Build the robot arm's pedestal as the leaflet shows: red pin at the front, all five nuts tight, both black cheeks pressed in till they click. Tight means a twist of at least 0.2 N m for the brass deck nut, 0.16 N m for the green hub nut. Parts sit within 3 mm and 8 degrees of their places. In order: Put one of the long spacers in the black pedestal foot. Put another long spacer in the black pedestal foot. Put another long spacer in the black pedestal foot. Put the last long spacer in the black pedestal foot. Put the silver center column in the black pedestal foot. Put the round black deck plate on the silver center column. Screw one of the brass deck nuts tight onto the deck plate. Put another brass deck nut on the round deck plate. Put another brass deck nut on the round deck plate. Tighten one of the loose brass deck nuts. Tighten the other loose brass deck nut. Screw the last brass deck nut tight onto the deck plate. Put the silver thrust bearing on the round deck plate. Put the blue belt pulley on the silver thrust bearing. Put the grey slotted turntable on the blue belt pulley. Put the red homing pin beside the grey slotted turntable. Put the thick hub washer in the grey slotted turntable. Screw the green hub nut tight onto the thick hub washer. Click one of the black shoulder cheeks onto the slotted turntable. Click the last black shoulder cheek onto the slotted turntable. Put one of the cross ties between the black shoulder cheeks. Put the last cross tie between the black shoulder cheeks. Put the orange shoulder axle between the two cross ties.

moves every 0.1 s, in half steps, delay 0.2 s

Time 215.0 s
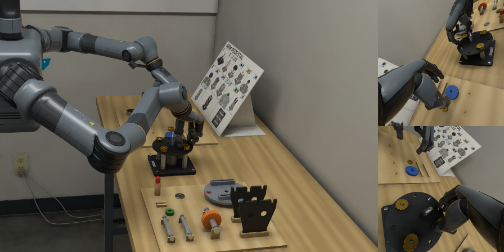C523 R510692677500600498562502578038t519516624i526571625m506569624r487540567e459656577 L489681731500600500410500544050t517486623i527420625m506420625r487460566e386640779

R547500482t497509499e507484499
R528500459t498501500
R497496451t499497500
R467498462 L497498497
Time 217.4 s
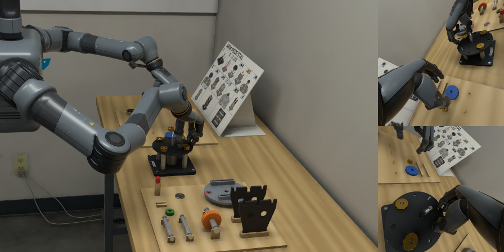C523 R510692676500600498562502578039t519515624i526571625m506569624r487540567e459656577 L489681731500600500410500544050t517486623i527420625m506420625r487460566e386640779

R548500487t497511499e508484501
R531500459t497503500
R498498450t498498500 L499498496
R467498462t498496500
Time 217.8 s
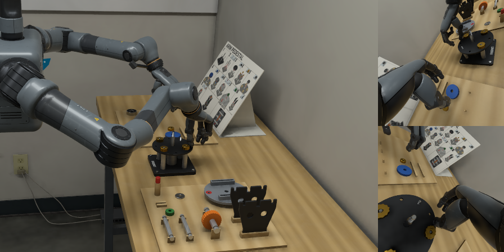C523 R519692675500600498562502578026t518528623i526571625m506569624r487540567e461654578 L490682732500600500410500544050t517486623i527420625m506420625r487460566e386640779

R459498487t499496500
R462500510
R472502526 L500500503
R481500534t504501500
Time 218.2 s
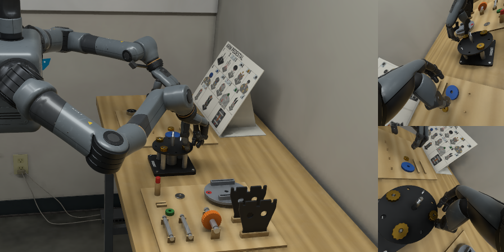C523 R513692669501600498562501578030t514524623i526571625m506569624r487540567e458654572 L490681731500600500410500544050t517486623i527420625m506420625r487460566e386640779

R496500537
R512500537t505508500
R535498531t503511499
R548498521t500513499
